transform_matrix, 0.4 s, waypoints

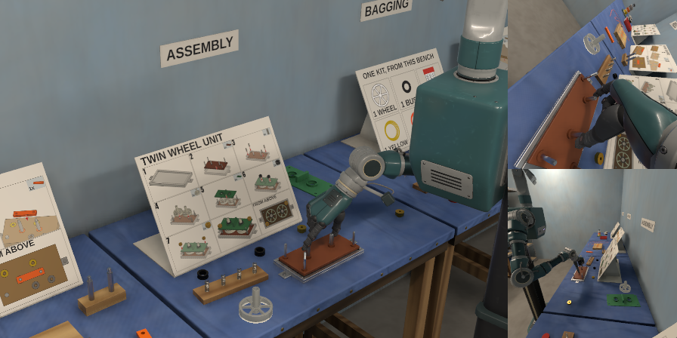R 386 -19 59, 27 -5 -96, 17 99 0, 62, tips 15 -6 125, 15 97 126, 7 45 62, -11 42 56, -22 41 51. Base. Camera -433 1200 980, 58 -68 -45, -76 -65 1
matrix: -0.949 0.171 0.266 0.386 0.164 0.985 -0.048 -0.019 -0.271 -0.001 -0.963 0.059; gripper: 0.062; thumb: 0.015 -0.006 0.125; index: 0.015 0.097 0.126; middle: 0.007 0.045 0.062; ring: -0.011 0.042 0.056; little: -0.022 0.041 0.051
base: 0.000 0.000 0.000

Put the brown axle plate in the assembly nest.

matrix: -0.944 0.171 0.283 0.388 0.162 0.985 -0.053 -0.019 -0.288 -0.005 -0.958 0.055; gripper: 0.046; thumb: 0.015 0.006 0.127; index: 0.015 0.085 0.127; middle: 0.006 0.044 0.063; little: -0.021 0.041 0.051
